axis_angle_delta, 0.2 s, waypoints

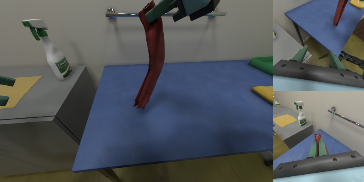R 538 -70 317, 72 52 -46, 68 -64 34, 6. L 453 287 186, 36 -61 -71, -86 -51 0, 71. Base. Head -5 42. Camera 257 -7 337, 74 -6 -67, -9 -100 0

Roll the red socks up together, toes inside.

right position: 0.5 -0.8 2.6; rotation: 0.75 -0.50 -0.44 5.7; gripper: 0.6
left position: 0.0 0.0 0.0
base: 0.0 0.0 0.0
